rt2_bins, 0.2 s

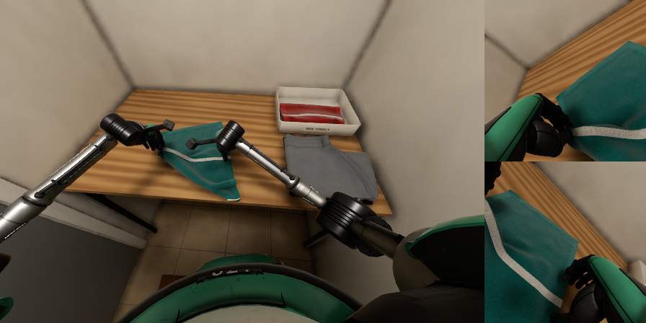R 512 -5 48, 4 1 -100, 99 11 5, 52, tips 15 13 124, 21 80 125, 4 81 126, -13 81 122, -28 83 109. L 539 228 75, 4 1 -100, -99 -16 -4, 0, tips 15 -46 122, 21 -58 126, 5 -55 125, -13 -50 121, -28 -52 109. Base. Head -7 49. Camera 101 -31 529, 59 -7 -80, -12 -99 -1

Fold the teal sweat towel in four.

0 130 127 120 128 128 123 112 128 127 128 128 128 128 128 129 128 128 128 128 128 128 128 128 128 128 128 128 128 255 128 128 128 128 128 128 128 128 128 128 128 128 128 128 128 128 128 128 128 128
